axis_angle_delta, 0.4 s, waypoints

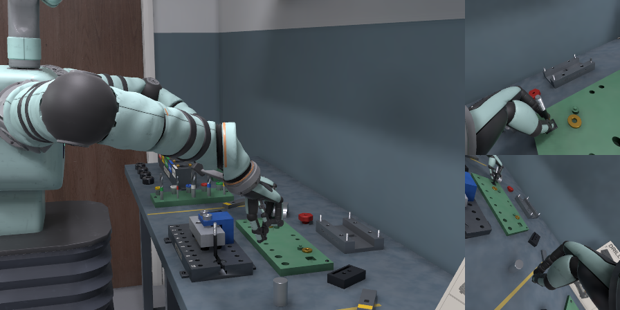R 427 -325 155, 0 0 -100, 96 26 0, 0, tips 12 32 105, 16 41 105, 6 37 60. L 597 142 48, 1 -45 -89, -100 -2 0, 0, tips 13 -29 105, 14 -45 106, 6 -37 60. Base. Camera 120 -1240 500, 26 95 -20, 96 -26 -1

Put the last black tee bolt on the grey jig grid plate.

right position: 0.0 0.0 0.0; thumb: 0.0 0.3 -0.1; index: 0.0 0.1 0.0; middle: 0.0 0.0 0.1
left position: -0.1 0.0 1.0; thumb: 0.1 -0.7 -0.2; index: 0.1 0.3 -0.2; middle: 0.0 0.0 -0.5
